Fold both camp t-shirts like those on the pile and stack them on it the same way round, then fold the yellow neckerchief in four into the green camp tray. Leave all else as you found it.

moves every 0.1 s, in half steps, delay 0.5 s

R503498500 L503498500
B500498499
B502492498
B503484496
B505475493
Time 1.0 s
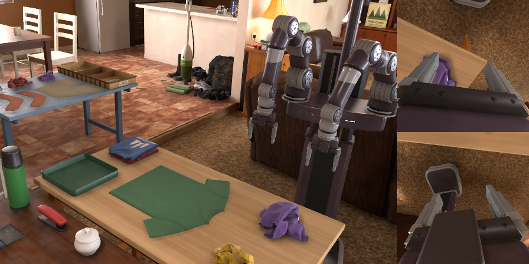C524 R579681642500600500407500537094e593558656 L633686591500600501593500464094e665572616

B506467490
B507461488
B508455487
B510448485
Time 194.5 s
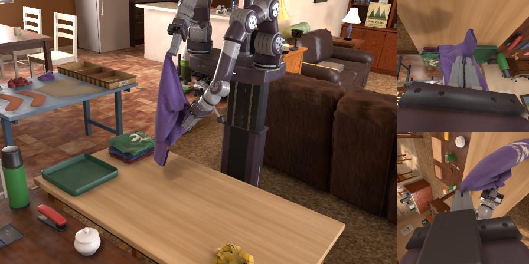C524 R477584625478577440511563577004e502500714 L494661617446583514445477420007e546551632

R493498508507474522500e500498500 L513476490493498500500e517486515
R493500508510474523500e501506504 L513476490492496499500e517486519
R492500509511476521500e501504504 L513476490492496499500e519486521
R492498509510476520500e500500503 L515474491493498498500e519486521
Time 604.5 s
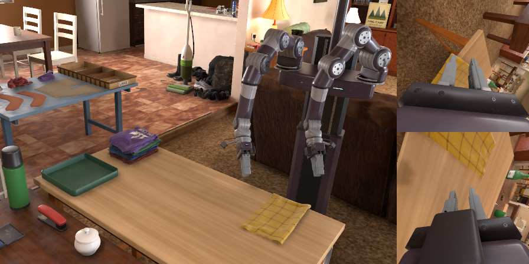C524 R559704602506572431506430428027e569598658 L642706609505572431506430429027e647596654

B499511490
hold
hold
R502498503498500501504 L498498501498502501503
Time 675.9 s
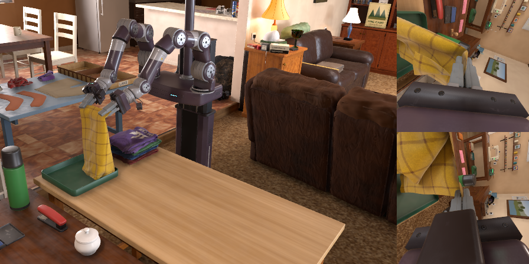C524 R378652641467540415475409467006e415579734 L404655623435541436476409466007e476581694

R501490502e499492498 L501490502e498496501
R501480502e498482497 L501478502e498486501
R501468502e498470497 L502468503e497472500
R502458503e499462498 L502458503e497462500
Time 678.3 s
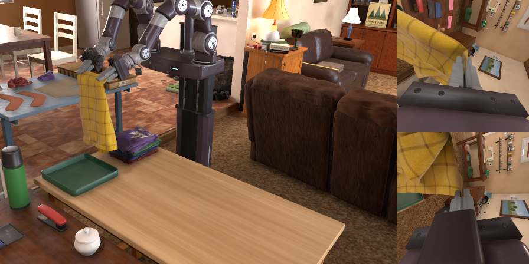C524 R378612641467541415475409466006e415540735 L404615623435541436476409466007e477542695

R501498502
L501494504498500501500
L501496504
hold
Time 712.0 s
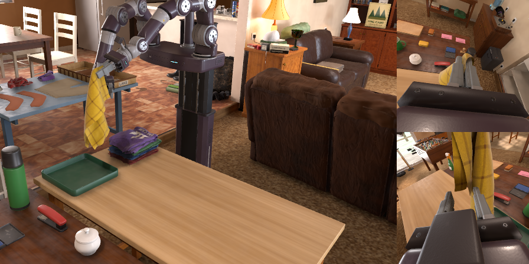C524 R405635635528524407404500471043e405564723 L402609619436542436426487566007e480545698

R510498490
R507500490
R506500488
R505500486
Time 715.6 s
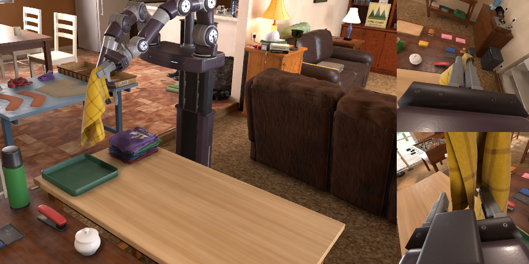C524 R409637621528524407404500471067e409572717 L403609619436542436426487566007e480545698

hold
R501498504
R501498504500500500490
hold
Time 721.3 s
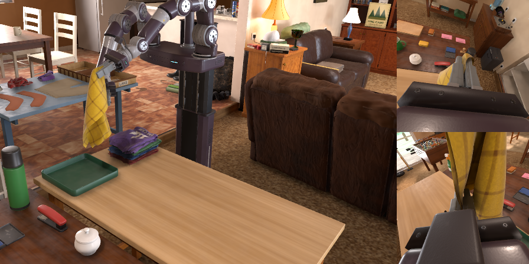C524 R409637621528524407404500471007e409572717 L403609619436542436426487566007e480545698

hold
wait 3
R500496503 L500496503501500502500
R498496504500500503500 L501496504502498503500
R498496507499500506500 L501496504504498505500
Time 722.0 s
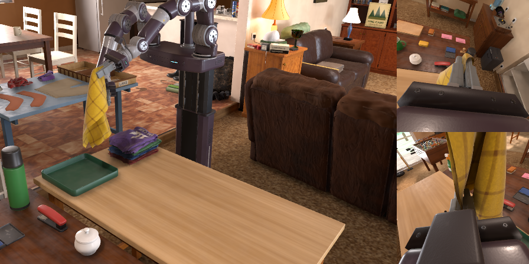C524 R409637621528524407404500471007e409572717 L403609619436542436426487566007e480545698

R496496508498502507500 L500496507504498505500
R493494510497502510500 L500496507506496505500
R492494513498502511500 L500496507509496508500
R488492514498504514500 L499494508510494510500
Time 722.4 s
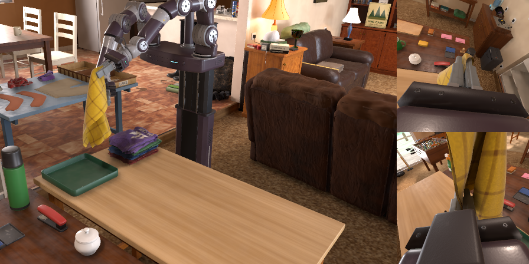C524 R409637621528524407404499471007e409572717 L402609619436542436426486565007e480545698

R486492515499504516500 L500494510510494510500
R486490518497504517500 L500494510511494512500
R486490518497504520500 L500492510512492513500
R483488517498504521500 L499492513513492515500
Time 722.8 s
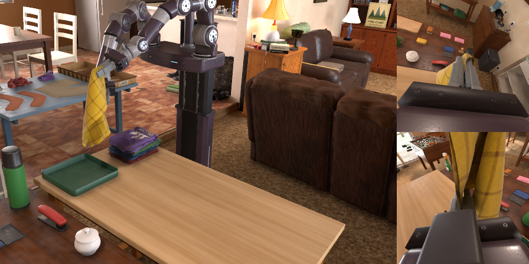C524 R408637622525524406404493472007e409570718 L402609620436542436425481563007e480545698

R480486520498506521500 L499492513513492515500
R478484524499506523500 L499492513515492517500
R476482525501504524500 L499492513517492517500
R476480525499504526500 L499492513517490517500
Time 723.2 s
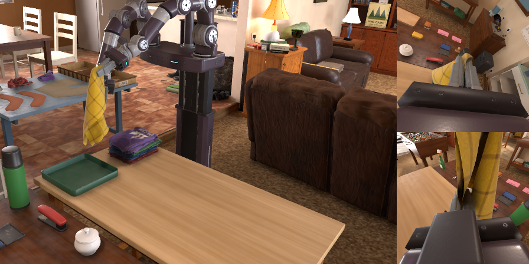C524 R404635626518526405405479476007e409566720 L402608622435542437424467556007e481544699

R475478526500506527500 L498492514517490517500
R472474526502506526500 L498492514519492519500
R472472526502506526500 L499492516519490519500
R473472525503504528500 L501492514519490519500
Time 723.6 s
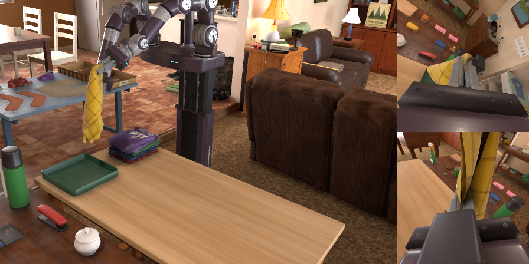C524 R400632630511528405409465479007e409562722 L402607624434541437425454548007e481543700

R473470525503504528500 L499492516519490519500
R475468526503506528500 L499492513519490519500
R475464523505506526500 L499492513519490519500
R477464522507504527500 L499492516520490520500
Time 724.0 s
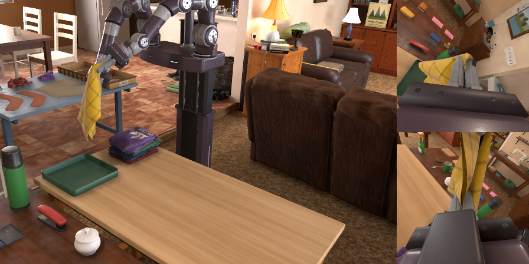C524 R393628635502530404417447482007e409556727 L401605626433541438430438535007e482542701

R480464520507504527500 L499492516521492519500
R481464519506504525500 L499490513520492517500
R483464517506504525500 L499490513517490517500
R486468518506504525500 L499494513517492517500
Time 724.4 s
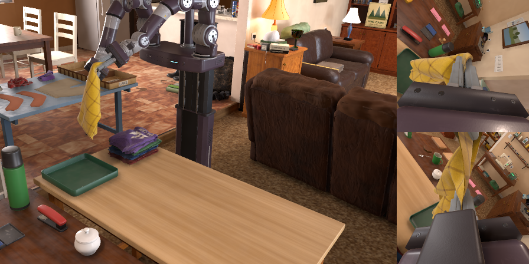C524 R387621641492531405429432484007e410549731 L401604629432540438438424520007e482541703

R487470517507504522500 L499494513517492517500
R488470514508504521500 L499492513516492515500
R489470513508504521500 L499492513515492514500
R494474512507504520500 L500492510515494514500
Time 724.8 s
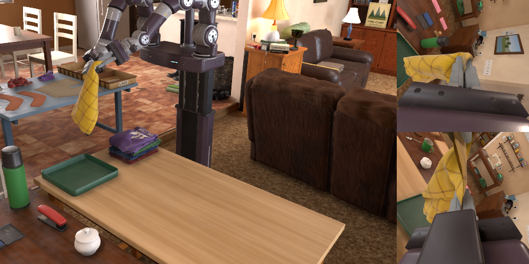C524 R383614645483534407443420481007e411542737 L400602631431539439449414503007e483540704

R496476511507502517500 L500492510515494514500
R494478509507502517500 L500494510514494512500
R494482509508502514500 L500494510513494511500
R496484508507502512500 L500494507510496510500
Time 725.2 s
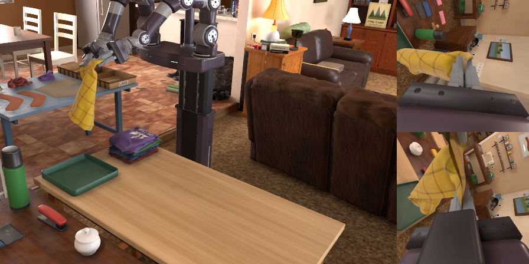C524 R380608648475535410457412478007e414536741 L400601634430538440460409489007e483539706

R496484508506502511500 L500494507509496508500
R498488507504502509500 L500496507508496507500
R499490506503502508500 L500496507506498505500
R501492504502500506500
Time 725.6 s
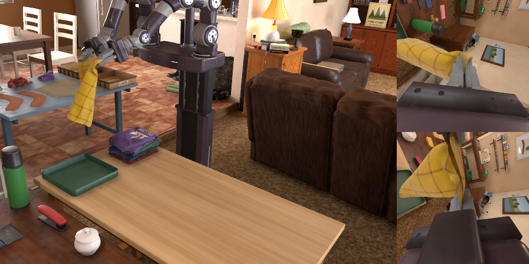C524 R378603650469537412469409473007e416533744 L399600636429538440470407477007e484538707

L501498502501498502500
L501498502501498502500
R500498503
hold
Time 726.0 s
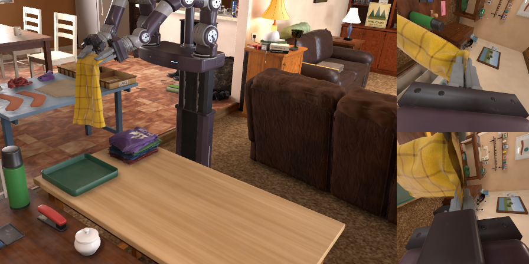C524 R377600651464538414476408470007e418530746 L399600637428537441477408470007e484538707

hold
hold
hold
R504498502
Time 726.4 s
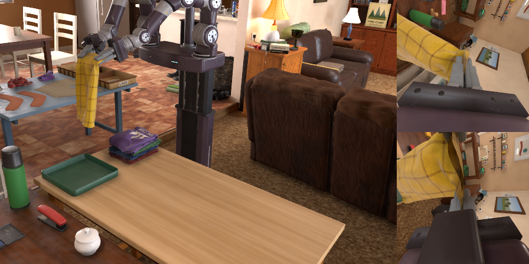C524 R377600652464537414477408469007e418530746 L399600637429537441478408469007e484538707

L504498502
R503498500
hold
hold
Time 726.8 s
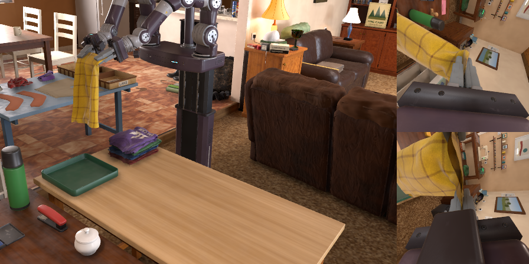C524 R377600652464537414477408469007e418530746 L399600637429537441478408469007e484538707

hold
L501498502
hold
hold
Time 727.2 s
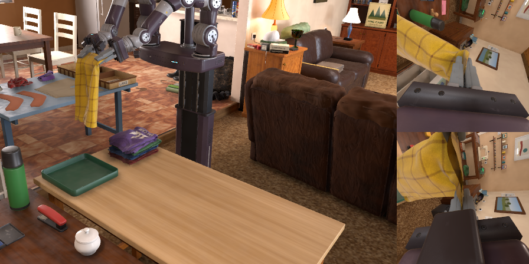C524 R377600651464537414477408469007e418530746 L399600637429537441478408469007e484537707

hold
R502498503
R502504503e501510502 L501506502e500510500
R502516503e501522502 L501518502e500522500
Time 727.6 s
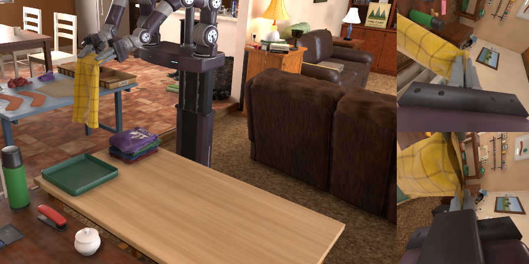C524 R377600651464537414477408469007e418530746 L399600637429537441478408469007e484538707

R501530502e502534499 L501528502e500532500
R501538502e502542499 L501536502e500540500
R501548502e500548497 L502548503e499548498
R501554502e498552494 L502556503e496552495
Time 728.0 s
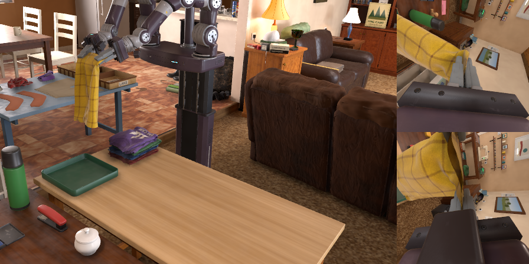C524 R377600652464537414477408469007e418530746 L399600637429537441478408469007e484538707

R501552502e499550496 L501552502e498550497
R501544502e502546499 L501544502e499546498
R502542503e502544499 L502544503e499544498
R502538503e502542499 L502538503e500542500
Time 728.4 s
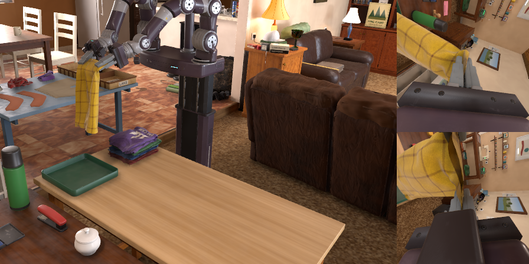C524 R377608652464537415477408469007e418537746 L399608637429537441478408469007e484544707

R502540503e502544499 L502540503e499544498
R501540502e502544499 L501540502e499544498
R501540502e502542499 L501540502e500544500
R501540502e502542499 L501540502e500542500
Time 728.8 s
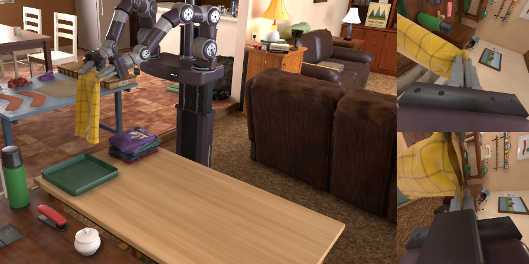C524 R377619651464537414477408469007e418548746 L399619637429537441478408469007e484555707

R501540502e502542499 L501540502e499542498
R501538502e502542499 L501540502e499542498
R502538503e502542499 L501538502e500542500
R502536503e501540502 L502536503e501540502
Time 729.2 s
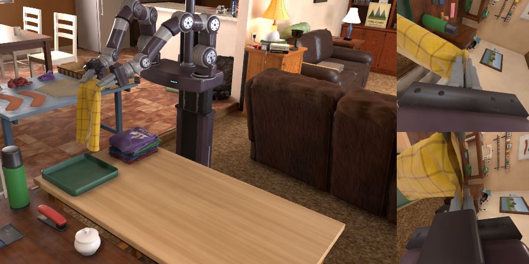C524 R377629651464537414477408469007e418557746 L399628637429537441478408469007e484564707

R501528502e502536503 L502528503e504536502
R501516502e502524503 L501516502e503524500
hold
hold
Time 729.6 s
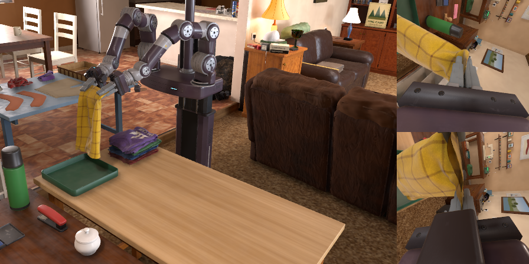C524 R377639652464537414477408469007e418569746 L399639637429537441478408469007e484576707

hold
R501502502
hold
hold
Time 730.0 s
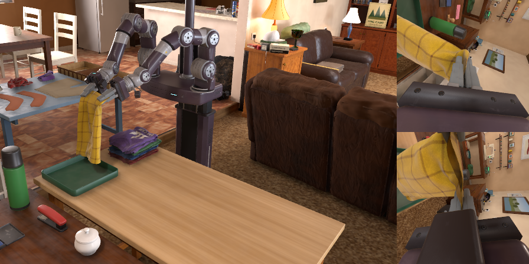C524 R377643652464537414477408469007e418574747 L399643637429537441478408469007e484581707

R502502503501504502500 L504502502500498500500
R501506504 L504506502500496497500
R500508503504504502500 L504508499500494497500
R498508504504506502500 L503508498499494498500
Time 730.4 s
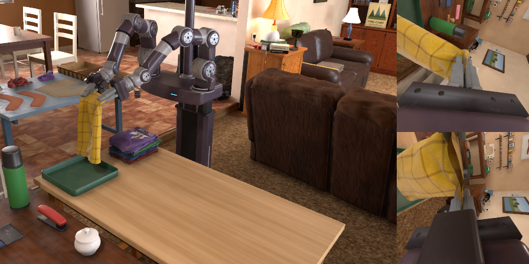C524 R377644651464537414477408469007e418574746 L399643637429537441478408469007e484581707

R500506503501506502500 L503508500498496497500
R500506503501504502500 L504506502499496496500
R501506504503504500500 L503506500500494497500
R501508504503506500500 L503508500499494498500
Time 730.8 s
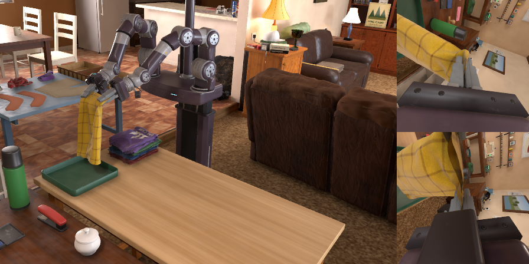C524 R377645652462538416477408469007e419574746 L400644637430538439477408468007e484581708

R500508503502506503500 L504508499499494498500
R500508503502504503500 L504506499500494497500
R500506503501504502500 L503506500500494497500
R500506503501504502500 L504508502499496498500
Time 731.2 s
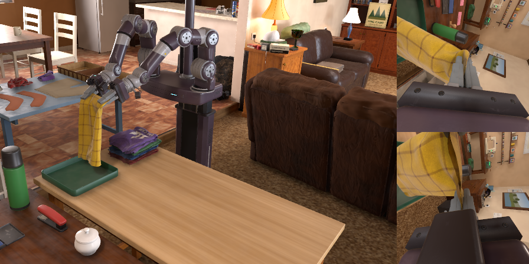C524 R377646652459539418477408468007e419575745 L400646636434540437476408468007e483582707

L503504500499498498500
R502498503500502500500
hold
R501498502
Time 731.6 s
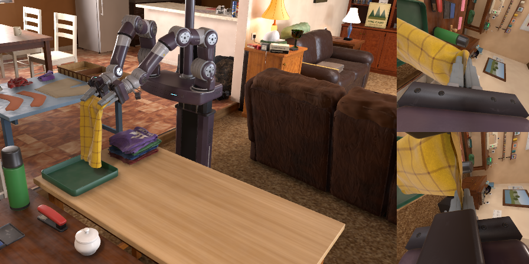C524 R377649652455540420477409467007e420576743 L401648636437541434476409467007e481582707

hold
hold
hold
hold
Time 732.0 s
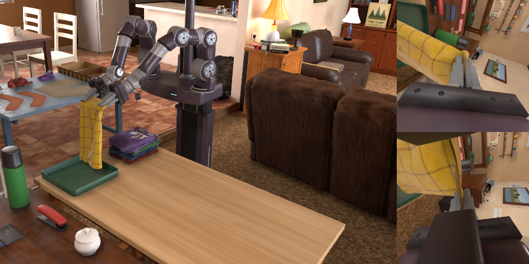C524 R377649652454541421476409467007e420576743 L401649635439541433475409467007e480582707

hold
hold
hold
hold
hold
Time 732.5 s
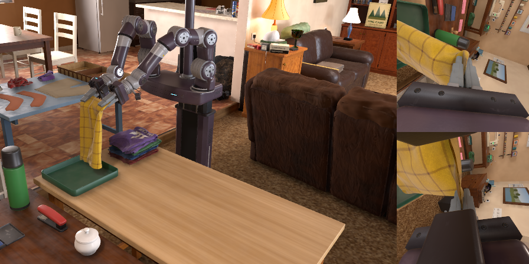C524 R376649652454541421476409467007e420576742 L401649635439541433475409467007e480582707

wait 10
R506504508 L506504508
R509510513 L509510513
R509512513 L509510513
R507514512500498500500 L508512511
R504514509 L506516508498500501500
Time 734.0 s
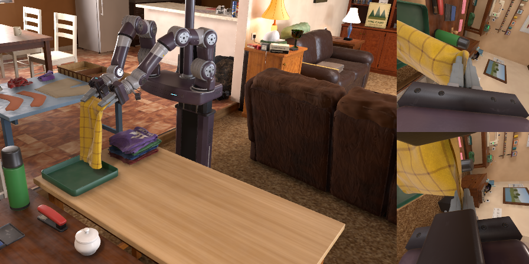C524 R376649652454541421476409467007e420576742 L401649635439541433475409467007e480582707

R504514505 L504514505
R502514503 L502514503
R501514502 L501514502
R499514498 L499514498
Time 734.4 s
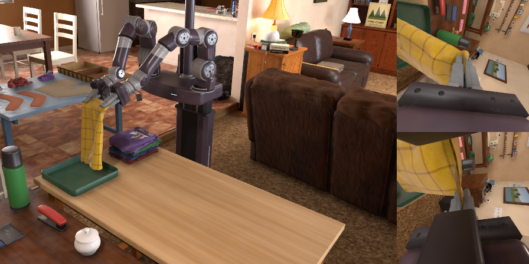C524 R378652654454541421476409467007e420577743 L402651638439541433476409467007e480582708

R498514497 L496514495
R496516495 L495516494
R494516492 L494514492
R492514489 L492514489501498502500
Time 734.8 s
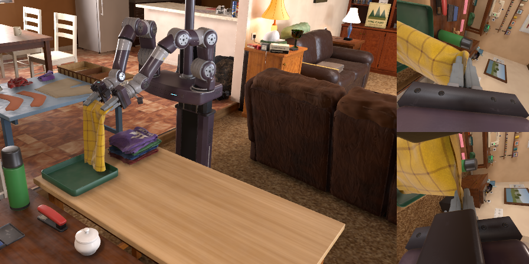C524 R378656655454541421476409467007e420579741 L403655638438540432476409467007e479584707

R491514487 L491514487
R489514486 L488514484500500500500
R488516484 L488516484
R488516484 L488516484
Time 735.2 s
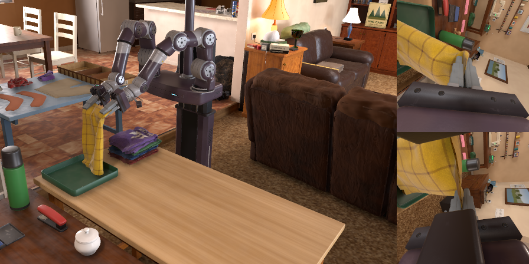C524 R377659654454541421476409467007e419581740 L402659637439540432476409467007e478587706

R488516484 L488516484
R489518486 L489516486
R488520487 L489518486
R488518487 L489518486
